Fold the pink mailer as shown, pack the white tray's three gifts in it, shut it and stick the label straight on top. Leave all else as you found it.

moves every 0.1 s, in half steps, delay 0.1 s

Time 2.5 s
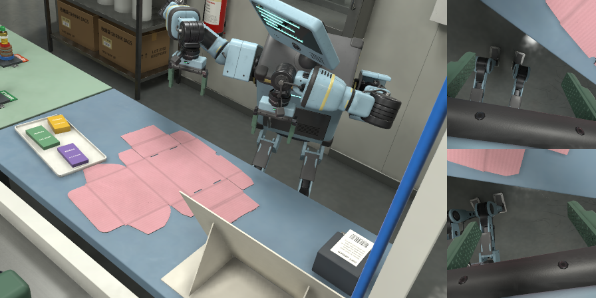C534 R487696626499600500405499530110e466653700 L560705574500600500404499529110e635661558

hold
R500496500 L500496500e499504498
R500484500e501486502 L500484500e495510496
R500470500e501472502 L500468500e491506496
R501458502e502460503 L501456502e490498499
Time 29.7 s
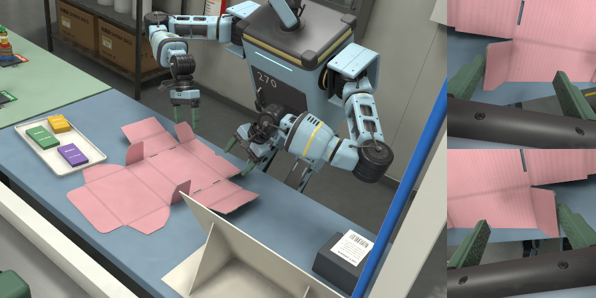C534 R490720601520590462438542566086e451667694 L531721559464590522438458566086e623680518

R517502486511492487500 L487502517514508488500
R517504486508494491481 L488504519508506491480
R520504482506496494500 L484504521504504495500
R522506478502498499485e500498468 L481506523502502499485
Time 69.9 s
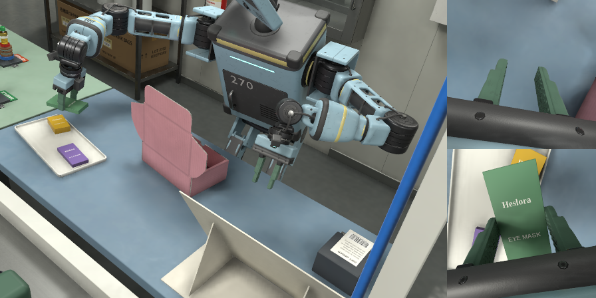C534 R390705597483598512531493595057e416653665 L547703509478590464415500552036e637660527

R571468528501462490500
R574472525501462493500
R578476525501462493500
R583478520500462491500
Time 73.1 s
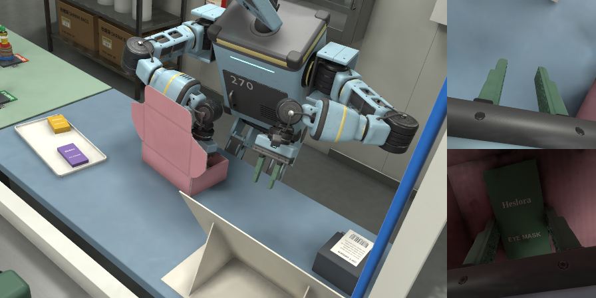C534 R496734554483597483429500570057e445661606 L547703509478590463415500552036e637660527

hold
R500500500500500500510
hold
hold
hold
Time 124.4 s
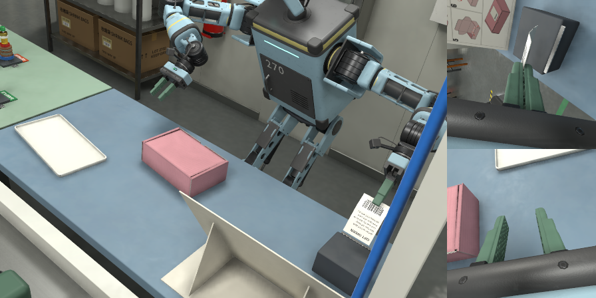C534 R459701617440557444432500573036e462652716 L614687483452566442543575550000e691664572

L418458554494496501500
L414462558494496501500
L415468560
L414474563497498502500
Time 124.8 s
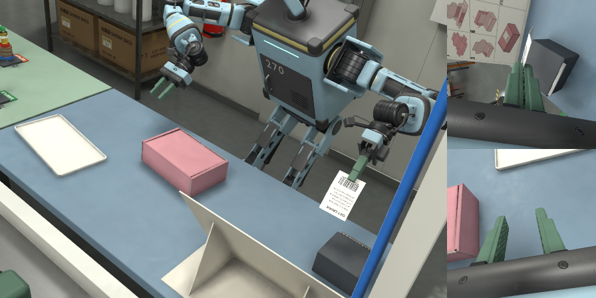C534 R459701617440557444432500573036e462652716 L599679493453563438541578548000e688661569

L413480566497498502500
L414488567497500502500
Re499500498 L414492567497500502500e448466465
L412498568e438460464
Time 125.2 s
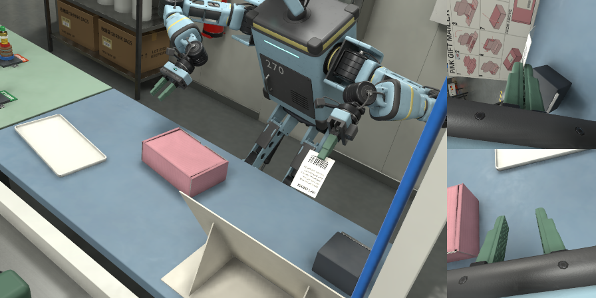C534 R459701617440557444432500573036e462652716 L578675510453561436540579546000e677654561

L413496566498500501500e429458464
L412502564e420462465
L410500565499502498500e412462467
L408502561e404460472
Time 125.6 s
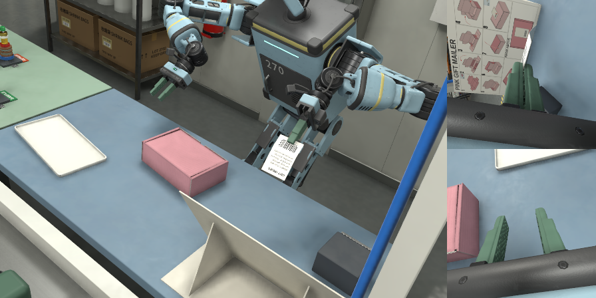C534 R459701617440557444432500573036e462652716 L561674523453560435539580545000e664647555

L407504560500502500500e399462479
L404506557503504501500e394466487
L404506554e395472493
L404508554502504499500e390478500
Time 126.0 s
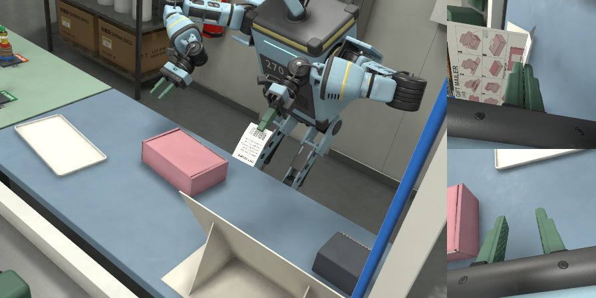C534 R459701617440557444432500573036e462652716 L538675537451561437541579545000e636638550

L405514556503506498500e391488507
L404518557504506500500e397490513
L405522556504506500500
L408526557505506497500
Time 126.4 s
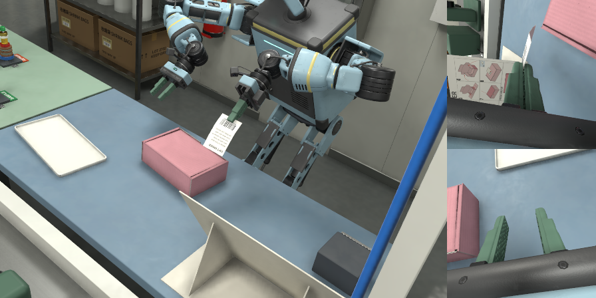C534 R459701617440557444432500573036e462652716 L519678548450562440543578545000e618635551

L409528559506506499500
L416530555504506500500
L426530549504506500500e429514529
L442532535504506500500e441514526
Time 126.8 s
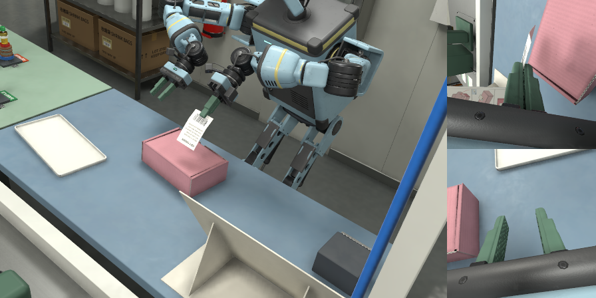C534 R459701617440557444432500573036e462652716 L498685562448566445546575547000e593639559

L457538522e460518518
L476542507
L487540498
L495520496
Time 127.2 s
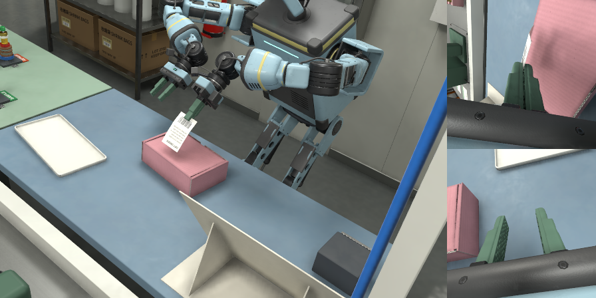C534 R459702618440557444432500573036e462652716 L490693566448567447547574547000e587642561

hold
hold
hold
L495498496
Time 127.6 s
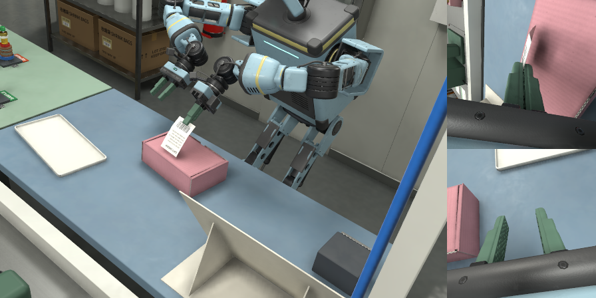C534 R459701617440557444432500573036e462652716 L489696566447567447547575547000e587644561

L492496493502502499500
L493508495
L499520498500500500500
L506520506
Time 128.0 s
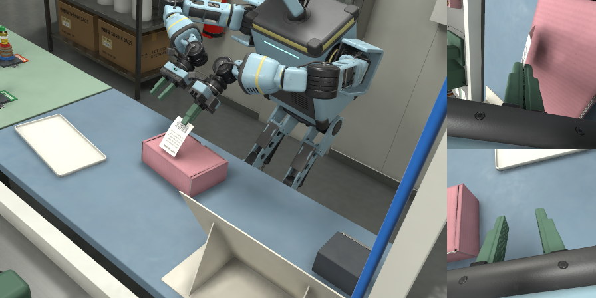C534 R459701617440557444432500573036e462652716 L488697565447567448548574547000e586645561

L511514512
L514516513
L514518513
L511520512
